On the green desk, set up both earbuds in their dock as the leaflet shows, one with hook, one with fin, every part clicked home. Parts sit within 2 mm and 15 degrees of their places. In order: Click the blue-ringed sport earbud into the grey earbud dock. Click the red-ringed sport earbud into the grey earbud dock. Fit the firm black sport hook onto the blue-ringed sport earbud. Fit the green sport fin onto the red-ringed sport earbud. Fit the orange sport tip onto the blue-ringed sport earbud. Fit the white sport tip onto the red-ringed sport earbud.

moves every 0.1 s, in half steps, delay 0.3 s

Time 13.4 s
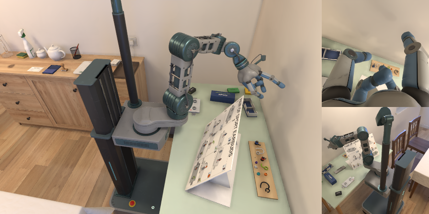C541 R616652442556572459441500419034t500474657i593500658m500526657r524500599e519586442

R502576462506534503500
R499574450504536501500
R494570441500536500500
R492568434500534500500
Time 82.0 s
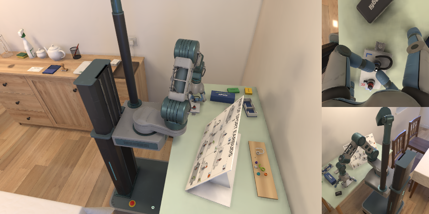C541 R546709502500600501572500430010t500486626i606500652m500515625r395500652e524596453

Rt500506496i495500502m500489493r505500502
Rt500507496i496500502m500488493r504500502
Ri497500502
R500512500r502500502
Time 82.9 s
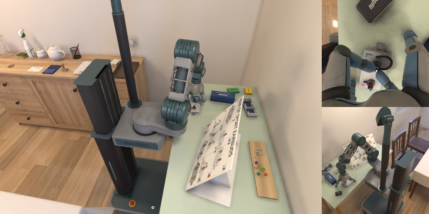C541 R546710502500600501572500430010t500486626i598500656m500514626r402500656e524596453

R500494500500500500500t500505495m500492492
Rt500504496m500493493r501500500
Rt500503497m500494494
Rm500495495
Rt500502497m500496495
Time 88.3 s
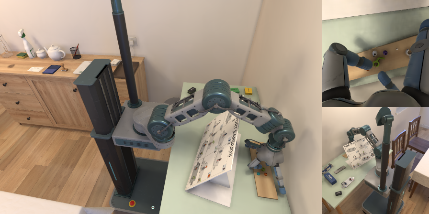C541 R605708374500600501597500525023t500479627i624500638m500521628r376500638e543610390

R508522500
R508526500500502500500
R506524500
R500522500
R500520500
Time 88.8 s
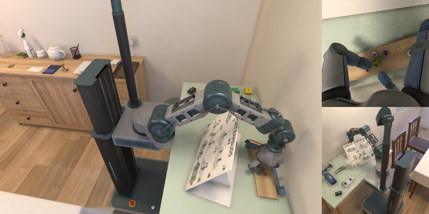C541 R606710374499600500597501525023t500479627i624500638m500521628r376500638e544611390

R500512500
Rr499500499
hold
hold
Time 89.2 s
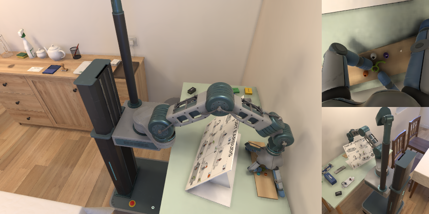C541 R606715374500600500597500524023t500479627i624500638m500521628r375500638e546613389

Rt500505500m500495500r501500501
hold
Rt500505500
Rt500505500m500495500
Rt500505500m500495500
Rt500500499i499500501m500499500r502500502
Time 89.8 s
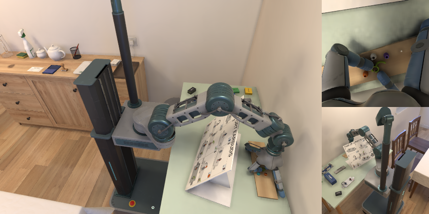C541 R607715374500600500597500524017t500482627i625500637m500518627r374500637e546613389

Ri497500503m500500499r504500503
Rt500501499i496500504m500498498r504500504
Rm500498499r505500505
Ri495500504r506500506
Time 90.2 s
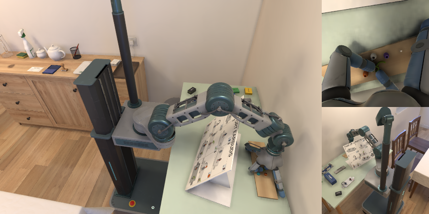C541 R607715374500600500597500524009t500486627i625500637m500514628r375500637e546613389

Rr505500505
Ri496500504
Ri494500505
R499502501
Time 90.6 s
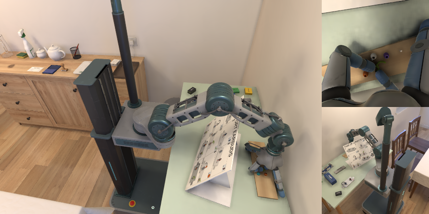C541 R607715374500600500597500524008t500487627i624500638m500513626r376500638e546613389

R499500501i495500504
R499498501i495500505m500500501
R499494499
R499490499
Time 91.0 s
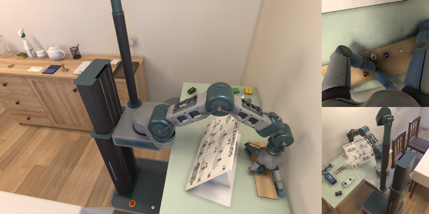C541 R607714374500600500597500524007t500487627i623500639m500513626r377500639e546613389

R500486500i499500500r501500501
R500482500i502500498m500499499
R500480500
R500482500
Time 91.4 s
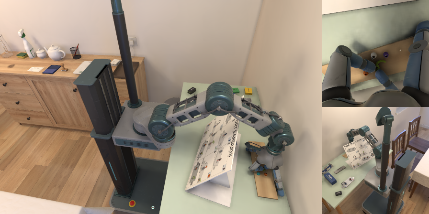C541 R606713374500600500597500524007t500487627i619500643m500513627r379500641e545613390

R500488500
hold
hold
hold
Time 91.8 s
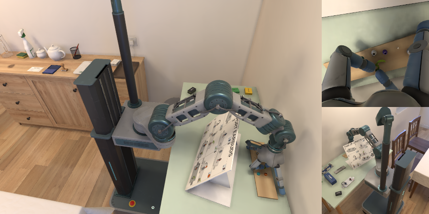C541 R606709374500600500597500524007t500487627i620500641m500513627r380500642e544611390

R498484511501498501500
R497468527503492503500
R496460555507486504500
R496464582509484505500
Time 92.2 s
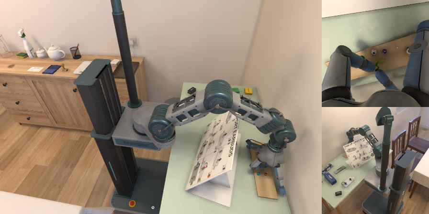C541 R606709374500600500597500524007t500487627i621500641m500513627r380500642e544611390

R504476600507486507500
R513486608503490506500
R521496611502498504500e521502551
R524502611497502503500e524508557
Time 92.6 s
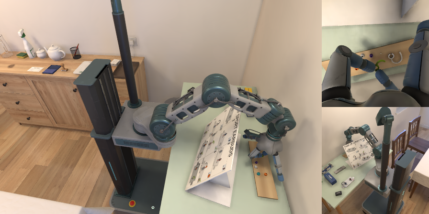C541 R605701388497600505594501533007t500487627i621500641m500513627r380500642e542607394

R525506609496502502500e529510561
R527508611494502500500m500500501e532510566
R524508611492498500500e528512571
R517508610492492500500
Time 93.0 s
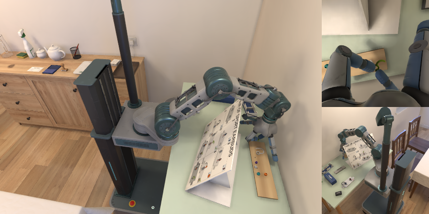C541 R610700411494600504594504535007t500487627i621500641m500513627r380500642e547606405

R507504603493482499500m500499499
R495500589493474499500
R485494573496466499500
R476490559497462500500
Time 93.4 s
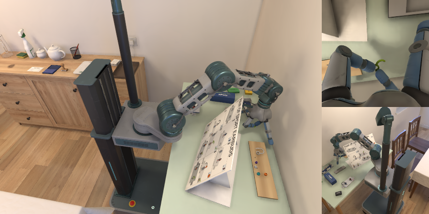C541 R614702434493600498592507538007t500487627i621500641m500513628r380500642e552609420

R473490545497462500500
R472488540497462500500
R471490535499462501500
R469490531499462501500
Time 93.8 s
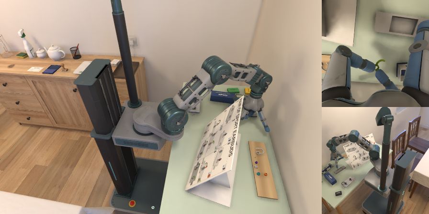C541 R610701448495600494580508559007t500487627i621500641m500513628r380500642e551608430

R469490526499462501500
R469488523500462503500
R469490523500462503500
R468490520499462501500
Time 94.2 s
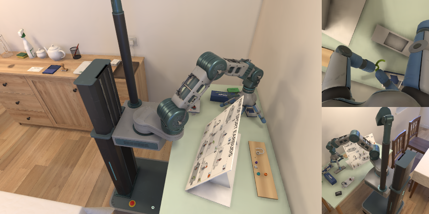C541 R604699455497600491561509579007t500487627i621500641m500513628r380500642e547605434

R468490520499462501500
R468490517499462501500
R468492517500462503500
R468492517500462503500t500501500
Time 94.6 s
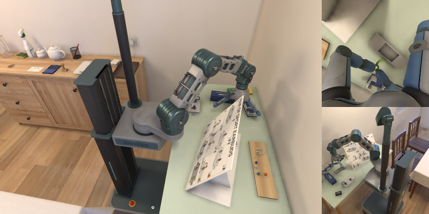C541 R597696460498599490536510593007t500487627i621500641m500513627r380500642e542601435

R468492517499462501500
R470492516499462501500
R470492516499462501500
R470494516499462501500
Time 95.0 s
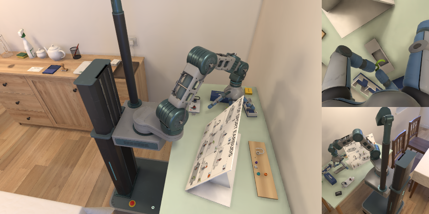C541 R591694463500599490509510599007t500487627i621500641m500513627r380500642e537598435

R470494516499462501500
R470496516499462501500
R471496514499462501500
R471496514499462501500e478500494
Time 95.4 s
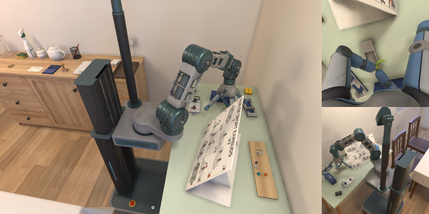C541 R584693467502599489481511597007t500487627i621500641m500513627r380500642e532596435

R471496514499462499500e474500493
R469498513499462499500e476490497
R470500516500462500500e480490495
R472498516499462501500
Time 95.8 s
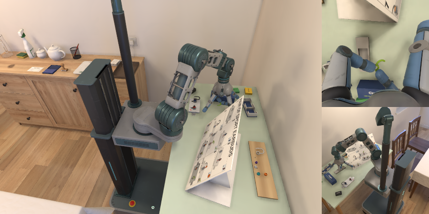C541 R578692470505599489454512588007t500487627i621500641m500513627r380500642e527594435

R471498511499462501500
R474500514500462500500
R472502516499460499500
R472500513499462499500m500499500
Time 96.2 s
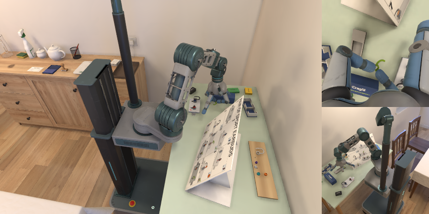C541 R572692473508599490431513572007t500487627i621500641m500513627r380500642e523593434

R472500513500462500500
R474500511500462500500
R474502511500462500500
R472502513499462499500
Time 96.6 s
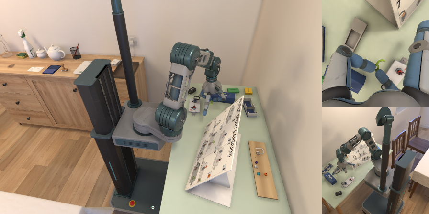C541 R566692476512599492414514549007t500487627i621500641m500513628r380500642e519591433

R475504513499462499500
R475504513500462500500
R475504510500462500500
R475504510500462500500
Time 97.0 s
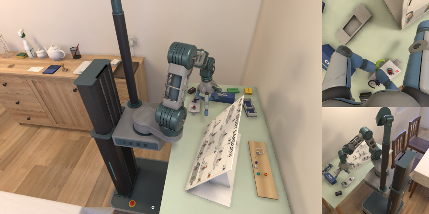C541 R561693478514599495404515523007t500487627i621500641m500513628r380500642e516590432

R475504510500462500500
R476506511501462499500
R476506511501462499500
R476506508500462500500
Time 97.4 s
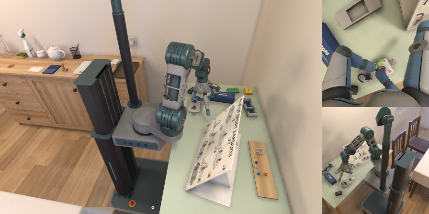C541 R556693481515599499401515495007t500487627i621500641m500513628r380500642e514589431

R476506508500460500500
R478508507500462500500
R479510508501462499500
R479512505501462499500
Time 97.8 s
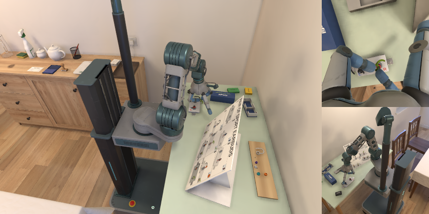C541 R551695483515599504407516468007t500487627i621500641m500513628r380500642e512588430

R481512507501464499500
R482514505500466500500
R485518505500470500500
R487522502500476500500
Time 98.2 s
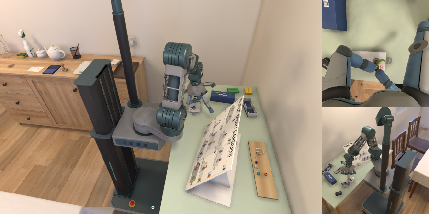C541 R546697484514599508419517443007t500487627i621500641m500513628r380500642e511588429

R492524500501486499500
R497526500503494500500
R500518500
R500506500500500500500
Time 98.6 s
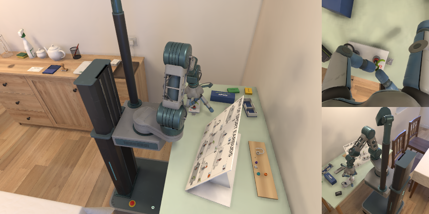C541 R543701485513599511432517428007t500487627i621500641m500513628r380500642e511588430

hold
hold
hold
R500500500497500497500
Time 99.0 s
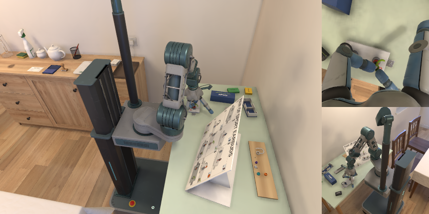C541 R543704485513598512434517427007t500487627i621500641m500513628r380500642e512589432

R501502499494498492500
R500502500492498490500
R500502500492500490500
R501504499
R500508500
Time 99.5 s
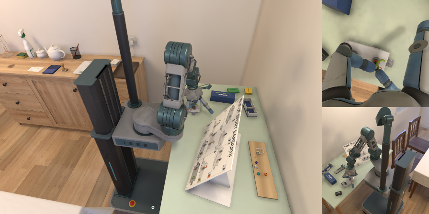C541 R543704485515598510434517426007t500488627i621500641m500513628r380500642e512589433

R500510500
R500512500
R500512500
R501510499
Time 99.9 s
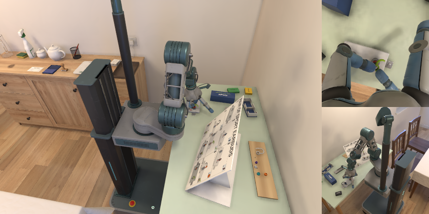C541 R543705485519598507435518426007t500487627i621500641m500513628r380500642e512589435

R501504501
R501502501
R503502503
R503502503499500501500
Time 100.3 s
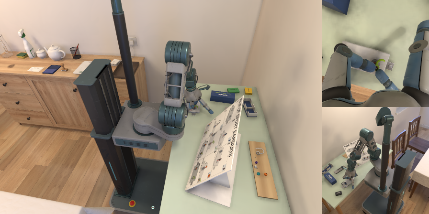C541 R543708485519598507435518426007t500487627i621500641m500513628r380500642e512590437

R503502503494500503500
R501502501492500506500
R501504501488500511500m500499499e509512514
R500504500486500512500
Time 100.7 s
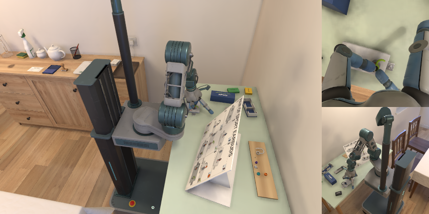C541 R544708485519598506435517426007t500487628i621500641m500513628r380500642e513590437

R500502500488500511500
R500502500491500510500
R500502500493500507500
hold
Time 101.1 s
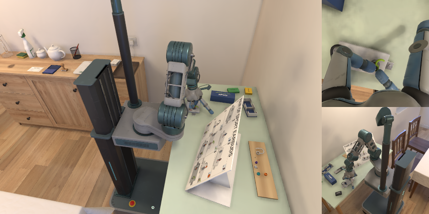C541 R543708485513599498434507425006t500488627i621500641m500513627r380500642e515592440

hold
R500508500504498504500m500498499
R501514501507498507500t500501500i498500502m500497499r501500501
R500520500506500505500i496500503m500497498r503500503
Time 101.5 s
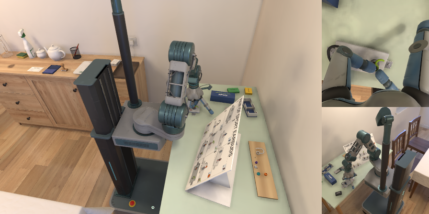C541 R543708485508599493434500425006t500488626i621500641m500513627r380500642e517593443

R500522500i496500504r504500503
R501522501i496500503r504500503
R500520500499500501500i495500504r503500502
R500518500i496500503r505500504
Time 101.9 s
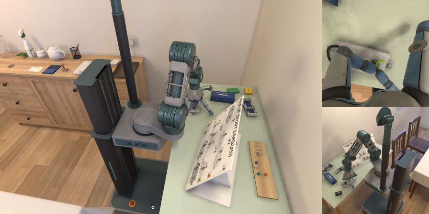C541 R543709485505600497435501424005t500489624i619500643m500513626r381500642e518593442

Ri497500502r506500504
Ri499500500
R500512500i499500501r501500501
R500504500i496500502r502500501
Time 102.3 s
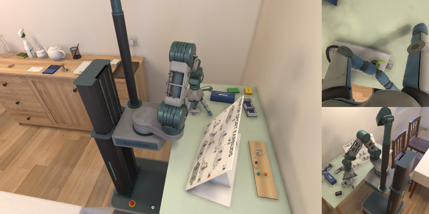C541 R543710485504600497434501425005t500490622i614500647m500514625r385500646e518593442

R500496500
R500492500i498500501r501500500
R501492501t500500501i497500502r502500501
R501494501r502500501
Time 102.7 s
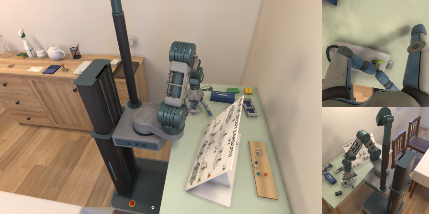C541 R543710485504600497434500424005t500490623i612500648m500514626r389500649e518593442

hold
hold
Rt500504502i517500487m500497502r483500488
Rm500497502
